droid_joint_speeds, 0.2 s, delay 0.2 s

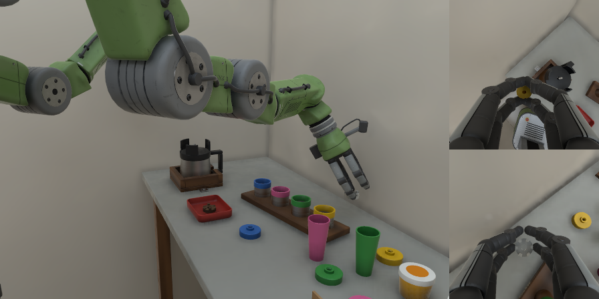R joints -5 19 49 21 120 96 -45, 660 -276 937, 20 -49 -85, -91 -40 2, 1, tips 18 -8 146, 18 9 146, -18 23 151, -18 -24 151. L joints 15 -26 85 66 43 -123 135, 535 314 1088, 41 10 -91, 28 -96 2, 0, tips 19 5 146, 18 -2 145, -18 -5 147, -18 2 145. Torso joints 796. Base. Camera -177 -555 1258, 74 61 -27, 63 -77 0

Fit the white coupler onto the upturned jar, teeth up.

[-0.26, -0.26, 0.57, 0.05, 0.15, 0.31, -0.80, 1.00, 0.000, 0.000, 0.000, 0.000, 0.000, 0.000, 0.000, 0.000, 0.000, 0.000, 0.000, 0.000, 0.00, 0.00, 0.00, 0.00, 0.00, 0.00, 0.00, 1.00, 0.000, 0.000, 0.000, 0.000, 0.000, 0.000, 0.000, 0.000, 0.000, 0.000, 0.000, 0.000, 0.000, 0.000, 0.000, 0.00]
